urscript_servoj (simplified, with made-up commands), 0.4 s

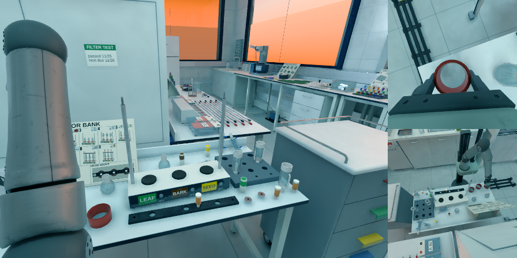R joints -4 33 29 130 -5 6 -43, 390 261 52, 9 33 -94, 97 -26 0, 76. Torso joints 466. Base. Camera -201 -156 569, 90 -25 -36, -26 -97 1
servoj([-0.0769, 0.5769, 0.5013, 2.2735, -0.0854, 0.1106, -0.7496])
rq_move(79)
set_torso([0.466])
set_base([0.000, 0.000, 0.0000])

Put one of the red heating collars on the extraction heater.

servoj([0.2500, 0.4022, 0.7400, 2.3359, -0.0215, 0.2703, -0.8473])
rq_move(103)
